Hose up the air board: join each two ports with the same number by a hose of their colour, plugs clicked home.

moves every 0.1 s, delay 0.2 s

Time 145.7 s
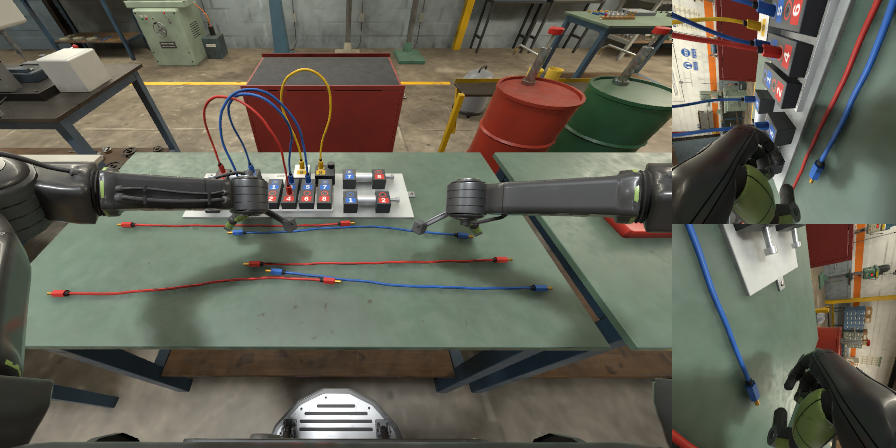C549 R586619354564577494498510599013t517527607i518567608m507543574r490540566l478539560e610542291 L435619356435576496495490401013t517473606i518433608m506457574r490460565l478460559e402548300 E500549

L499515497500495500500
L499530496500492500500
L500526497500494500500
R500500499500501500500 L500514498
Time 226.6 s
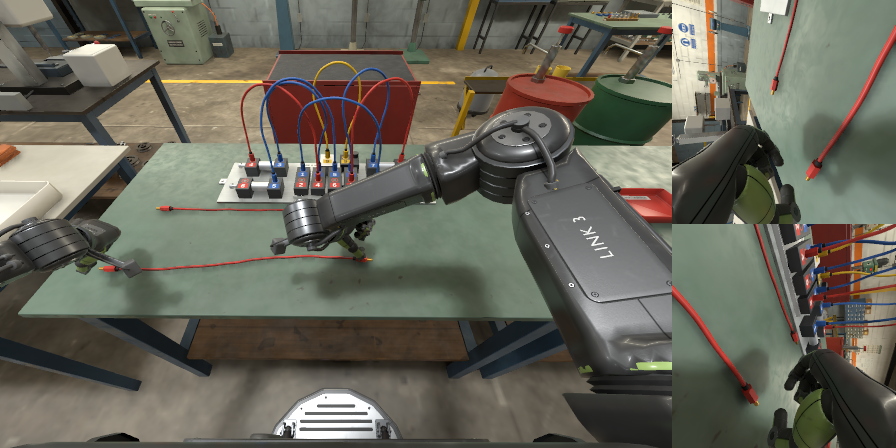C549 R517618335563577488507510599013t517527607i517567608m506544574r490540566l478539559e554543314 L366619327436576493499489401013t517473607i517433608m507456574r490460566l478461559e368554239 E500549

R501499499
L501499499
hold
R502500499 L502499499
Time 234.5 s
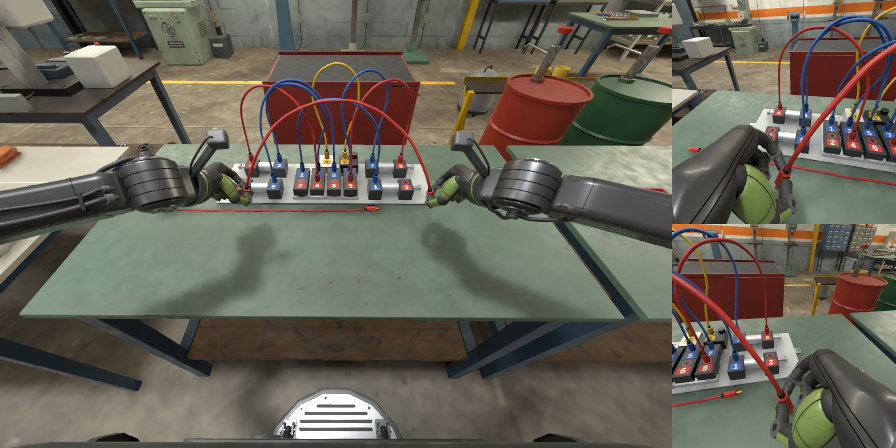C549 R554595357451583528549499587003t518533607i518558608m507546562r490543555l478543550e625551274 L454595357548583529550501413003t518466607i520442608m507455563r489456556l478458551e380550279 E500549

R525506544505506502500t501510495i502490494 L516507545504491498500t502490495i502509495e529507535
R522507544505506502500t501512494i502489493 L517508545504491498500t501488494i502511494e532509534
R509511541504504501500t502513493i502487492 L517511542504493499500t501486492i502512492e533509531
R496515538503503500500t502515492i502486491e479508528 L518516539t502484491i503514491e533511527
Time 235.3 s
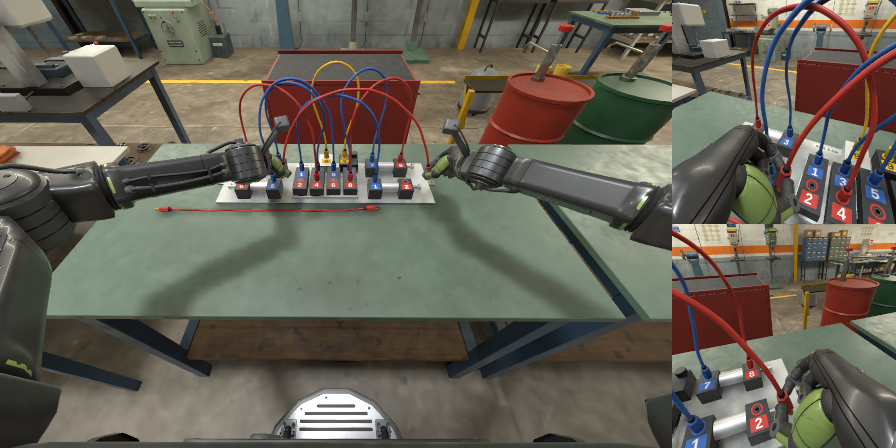C549 R559606391452578540558494581003t518533607i518558608m507546562r490543555l478543550e613556290 L468606392543580542564506423003t520467607i518442608m507455563r489456556l478458551e406556303 E500549

R482510513 L515510514e524509511
R484506510t502517491i503484490 L514505511e521506509
R487502507t501512494i501488493 L512502508t500483490i503515491e516504506
R489499505t500508495i501492495m500500499 L509501505t499487493i502511494m500500499r500500499e512503504
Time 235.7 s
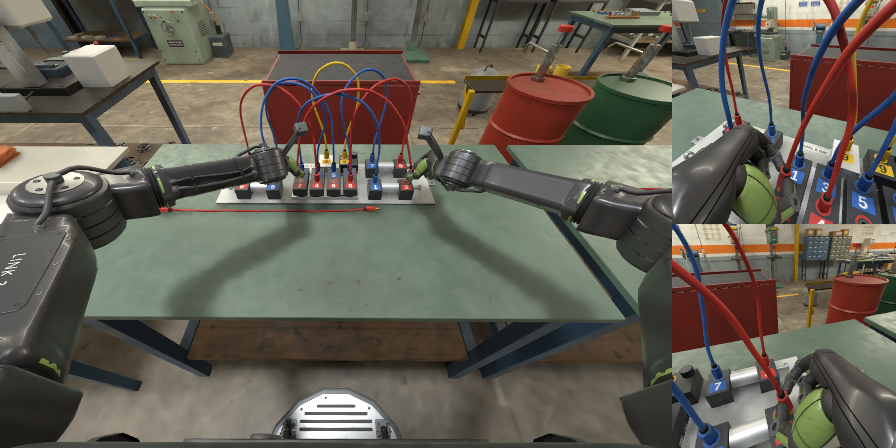C549 R552611398452578540558494581003t518533607i519558608m507546562r490543555l478543550e604560297 L475612399543580542564506423003t520467607i518442608m507455563r489456556l478458551e416560307 E500549

R494498502 L504499502t499491495i502508496e507501502
Lt499491495e502500500
Rm500500501 L500499499
Lm500500501
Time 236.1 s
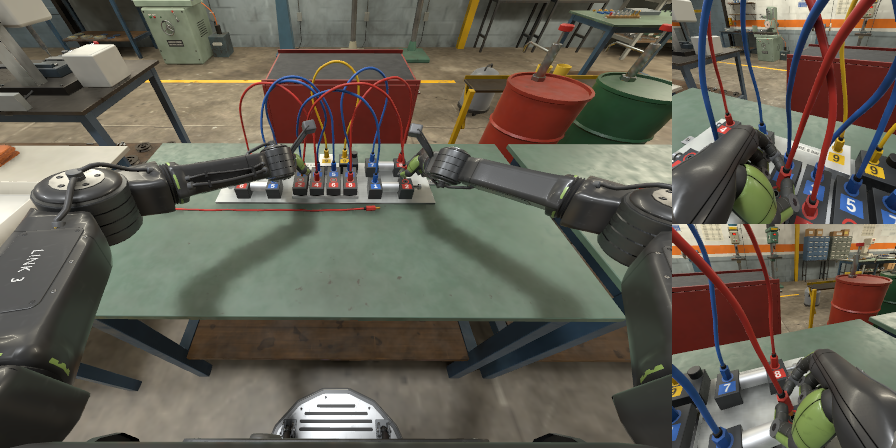C549 R549611400452578540558493581004t518533607i518558608m507546562r490543555l478543550e602560299 L478612401543579542564506423003t519467607i519442608m507455562r490457556l478458551e419560308 E500549

hold
R499499499
R500501499 L498500498
R501505498 L497502496
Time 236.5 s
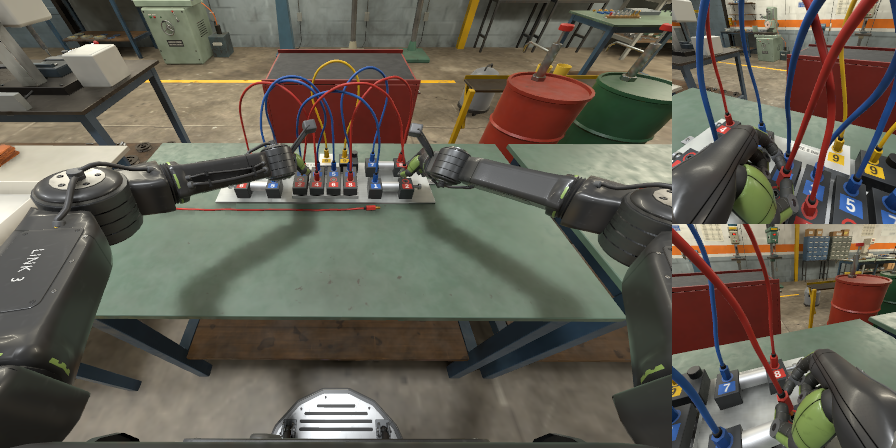C549 R549611400452578540558493581004t518533607i518558608m507546563r490543555l478543550e602560299 L478612401543580542564506423003t518467607i520442608m507455563r490457555l478458551e419560309 E500549

R502508498 L497504496
R502508498 L497505497
R502505498 L498505498
R503502497 L498506498
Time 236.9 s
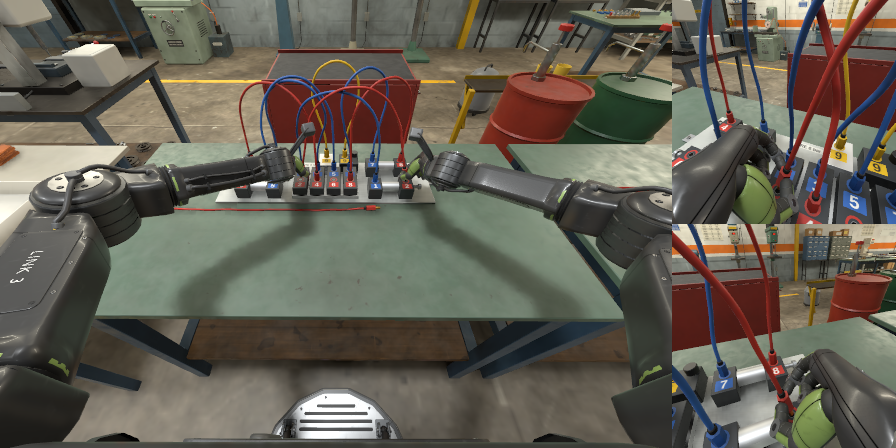C549 R550614399452578540558493581004t518533607i518558608m507546563r490543555l478543550e602561298 L477614400543580542564506423003t518467607i520442608m507455563r490457555l478458551e418561308 E500549

R505501496t500509496 L497505498
R506501496t500510495i502490495 L496503498
R505502497t500512494i502488494 L496501498
Rt500514493i502487493 L495501498t500490495i500509495
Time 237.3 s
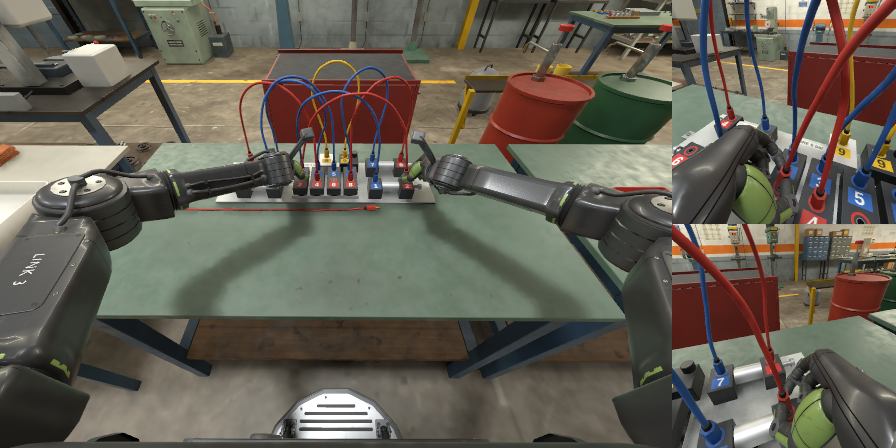C549 R551615399452578541558493581004t519533607i518558607m507546563r490543555l478543550e603562298 L476616400544579543564506423003t519467607i520442608m507455563r490457555l478458551e417562308 E500549

Rt500516491i503486491 L495502498t501489494i501511493
Rt500517491i501485490 L496502498500500500500t501487493i502512493
Rt501517490i498485490 Lt500485492i503513492
Lt499483491i501515491
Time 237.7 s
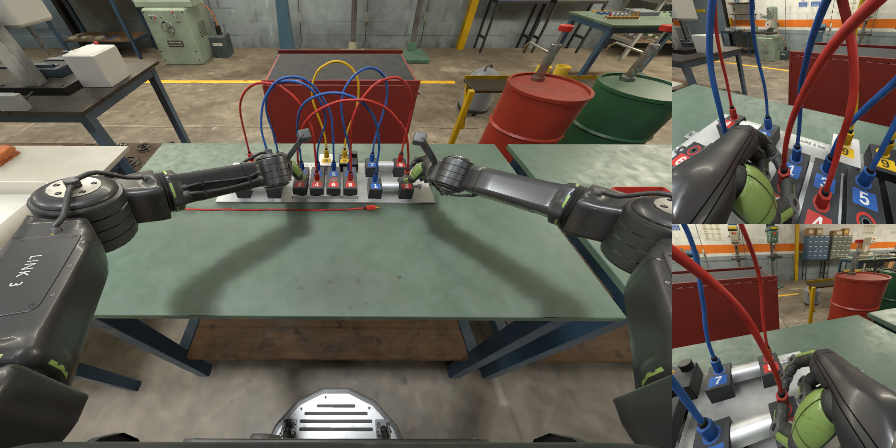C549 R552615399452578540558493581003t518533607i520557608m507546563r490543555l478543550e604562298 L475616399544579542564506423003t520467606i522443608m507455563r490457555l478458551e416562308 E500549

Lt500483490i501515490
hold
Rt501520488i503483488l501499501 Lt501480488i504517488
R500503499t503525483i505478483 L499501500t501475483i505522484
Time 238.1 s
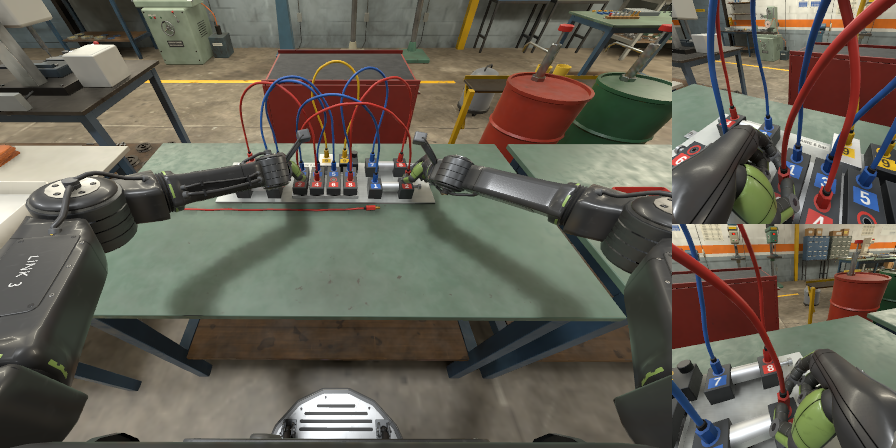C549 R552615399452578540558493581004t519533607i519557608m507546563r490543555l478543550e603562298 L475616400544579543564506423003t520467607i518443608m507455563r490457555l478458551e416562308 E500549

R501506500t503526482 L500502500t501474482i505522483
R501508500t502527481i505477482 L500504500t502473482i506523483
R500510500499500500500 L500506500i505523482
L500508500
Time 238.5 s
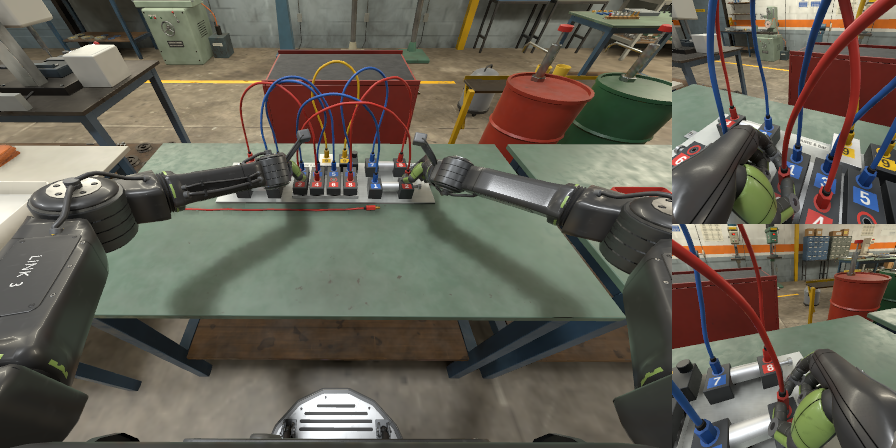C549 R552616399452578541558493581003t520533607i518557608m507546563r490543556l478542551e603562298 L475616400544579543564506423003t520467607i519442608m507455563r490457555l478458551e416563308 E500549

Rt501527482 L500509499499500500500t501473481
L500506500
L500506500
hold
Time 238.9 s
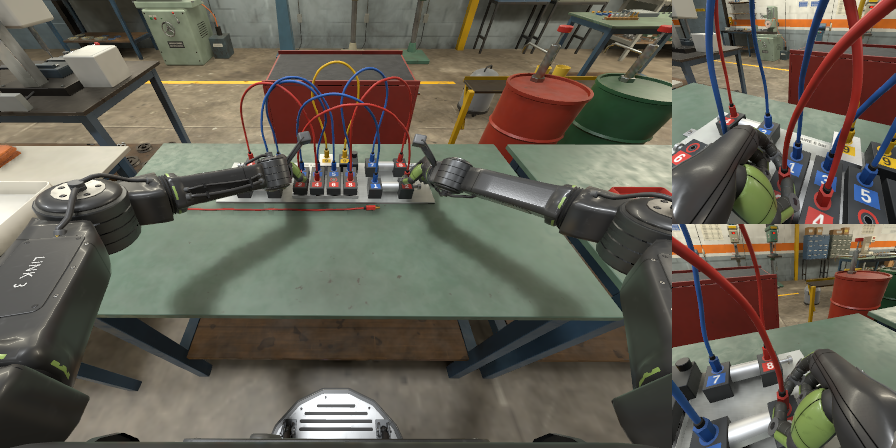C549 R552616400452578540558494581003t520533607i519557608m507546563r490543556l478542551e603563299 L475617400544579543564506423003t520466607i519442608m507455563r490457555l478458551e417563309 E500549

hold
R500504499t500516491i503486491 L500504499t500484491i503515491
R500502499t500502499i500498499 L500502499t500498499i500502499
R499501499t500498500i500502500 L501501499t500502500i500498500
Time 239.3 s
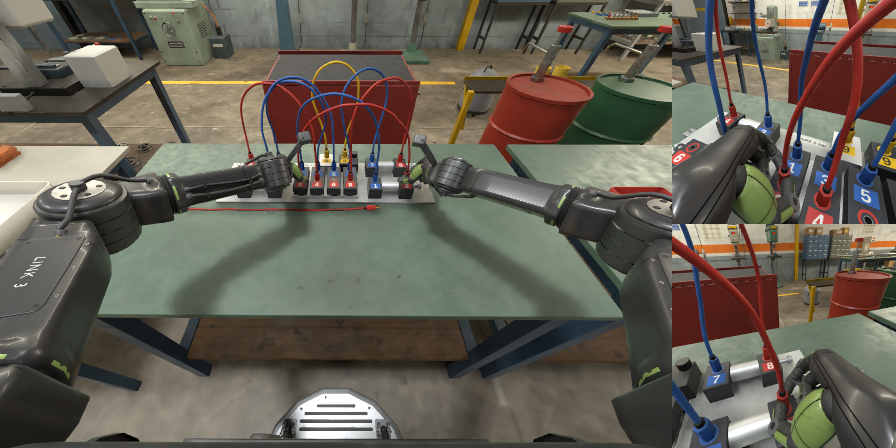C549 R552616399452578540558494581003t520533607i519557608m507546563r490543556l478542551e603563299 L475617400544579543564506423003t520467607i519442608m507455563r490457555l478458551e417563309 E500549

R499500498t500496500i500504500 L501500499t500504500i500496500e501497500
Rt499494500i499507500m500499502r500499502l500499502 Lt499506500i500493500m500501502r500501502l500501501e501496500
R499498498501500500500t498496500i499506500m500498506r500498504l501498503 Lt498504500i499494500m500501506r500502504l500501504
Rt498500500m500498507r500497505l501498505 L500498497501500500500t498500500i499497500m500502507r501503505l501502506
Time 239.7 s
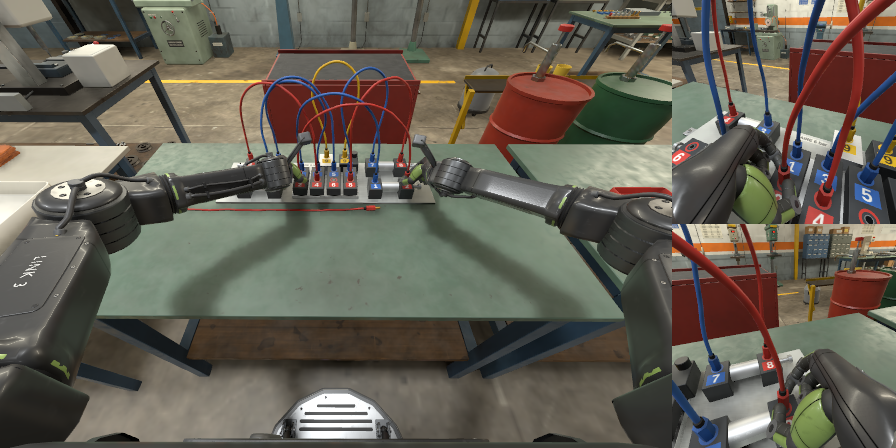C549 R552617398452578540558494581009t520529607i518562607m507545563r490543556l478541552e603563297 L475619399544580542564505423009t520471607i518438607m507455563r490457556l478459551e417563307 E500549

Ri500501501m500499507r500499506l500499503 Lm499501507r500501506
R500498499m500500505l500500502 L499498499m499500505l500500502
R500497499i500499500m500500504r500500504l500500502 L500497500m500500504r500499503l500500502
R498489500r500500502 L501488499r500500502
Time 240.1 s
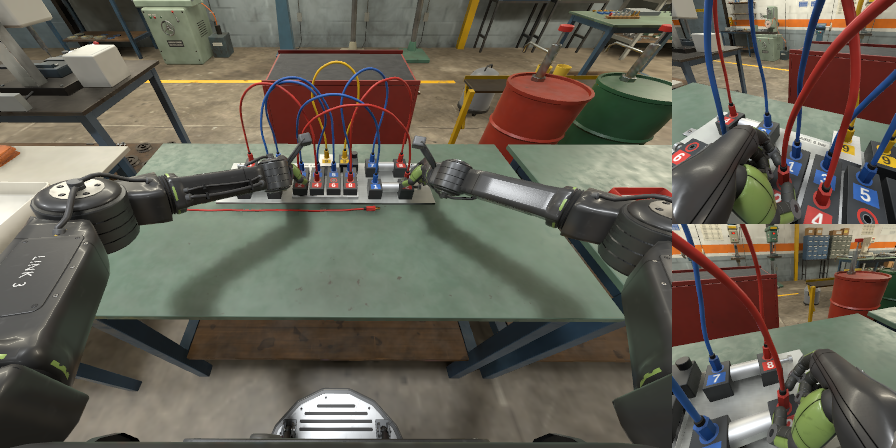C549 R552617398452578540558494581010t518529607i518565608m507543573r490541563l478539556e603563297 L475618399544579543564506423010t518471607i518435608m506457572r490459563l478460557e417563307 E500549

R496480500t499500500r500500502l500500502 L501480499r500500502l501501502
R497484499 L500485499l501500501
Rl501500502 Lr500501501l501500501
R499499499 L499498499r500501501l500500501
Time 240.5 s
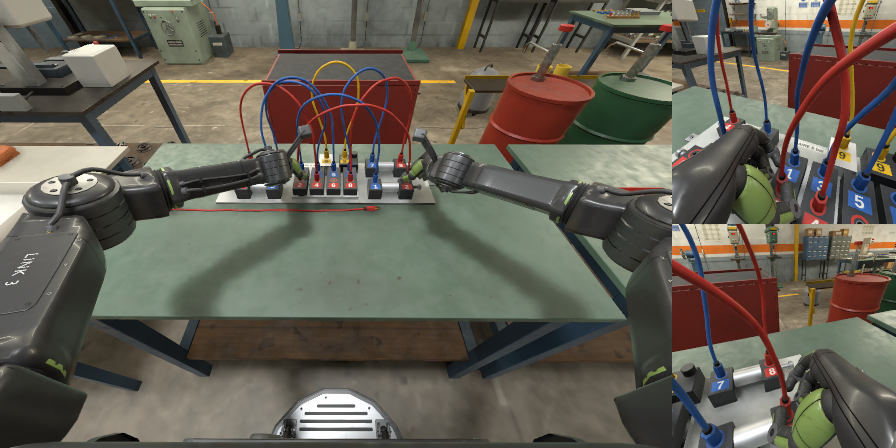C549 R551612398452578540558494581010t518529607i518565608m507543574r490541566l478539558e604560297 L476613399544579543564506423010t518471607i518435608m507457574r490459565l479461559e416560307 E500549

Rt500505499i501495500 Lt499495499i500505500
hold
Ri500495500 Lt500496500i501505500
Rt500502500i500498500
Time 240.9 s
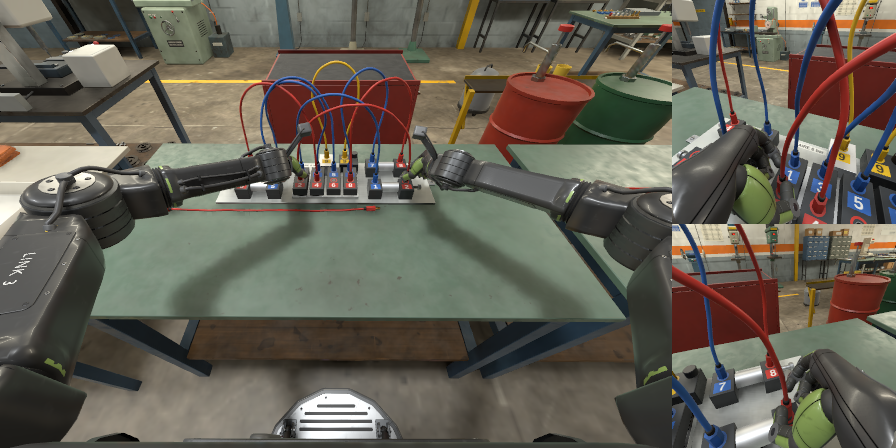C549 R551612398452578540558494581004t517533606i518560608m507543574r490541566l479539560e604560297 L476613399544579543564506423003t517467606i518439608m507457574r490460566l478461560e416560307 E500549

Lt500499500
Rt500498500i500499499 Lt500502499
Rt501502498i501495497m500500499r500500499l500500499 Lt500498498i500505498m500499499r500500498l501500499
Rt500500499i500498499m500501500r500499500l500499500 Lt500499499i500502499m500499500r500500499l501500500
R500499499t501505498i501495498m500500498r500500498l500500498 L500500499t501494498i501505498m500500498r500500498l500499498
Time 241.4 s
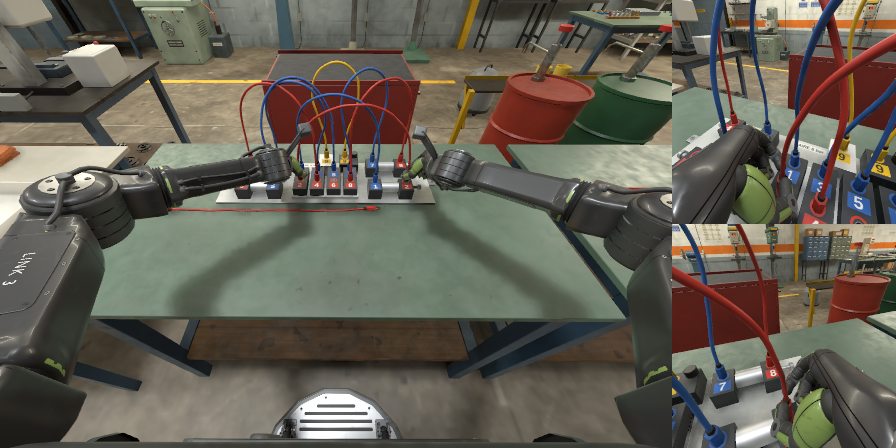C549 R551612398452578540558494581002t517533606i518559607m507543574r490541566l479539560e604560297 L476613399544579543564506423002t518466606i519441608m507457574r490460566l478461560e416560307 E500549

R500503499500500499500t500499501i500502501m500500501r500500501l500500501 L500503499t500500501i500498501m500500501r500500501l500500501
R500506499t499500501i499503502r500500501l500500501 L500506499500500501500l500500501
R500507498 L500507499t499501502i499497502
R500507498t499500501i500499500 L500506499t500500501i500501500
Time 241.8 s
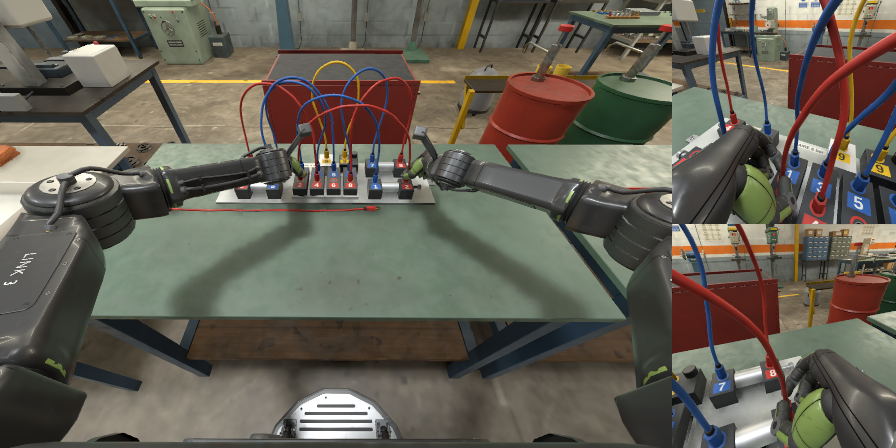C549 R551613399453578540558493581000t518535605i519558607m507543574r490540566l478539560e603561298 L476614400543579543564506423000t518464605i519442607m507456574r490460566l479461559e416561308 E500549

R501509498t500504499i501494498m500500498r500500498l501501498 L500508500499500500500t500495498i501506497m500500498r500500498l500500498
R500512499499500499500t500509496i502490495m500500497r500500497 L500511500t500491496i502510495m500500497r500500497
R501516500498500499500t500510496i502490495m500500497r500500497l501500497 L500515500498500501500t500490495i502511494m500500497r500500497l501500497
R500520499m500500497r500500497l501500497 L499519500m500500497r500500497
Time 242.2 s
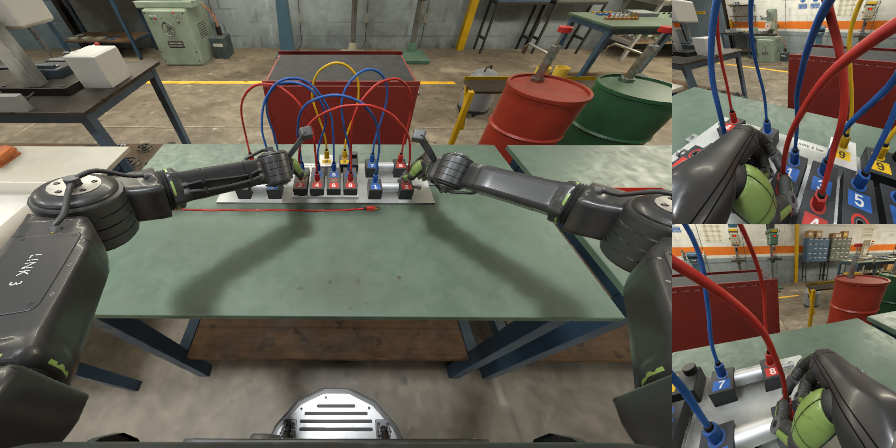C549 R551613399452578541558492581000t519537604i519556606m507543573r490540565l479539559e603562299 L476614400543579543564507423000t519463604i519443607m507456573r490460565l479461559e417562309 E500549

R501523499m500500497r500500497 L499522500m500500497r500500497l501499497
R501525499497500499500m500500497r500500497l500500498 L499524500m500500497r500500497e506506502
Rm500500497r500500497l500500498 L500521500498500501500e504504501
R500521500 Lt499490497i501510496m500500497r500499497l500500498
